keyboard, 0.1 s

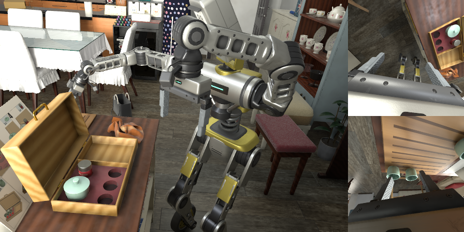R -510 616 1206, -51 84 -19, 38 3 -92, 70. L 39 315 548, 0 100 0, -73 0 68, 110. Base. Camera 726, 3 48 87, 100 -6 0

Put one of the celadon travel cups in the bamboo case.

R> a12 w12 k1 e3
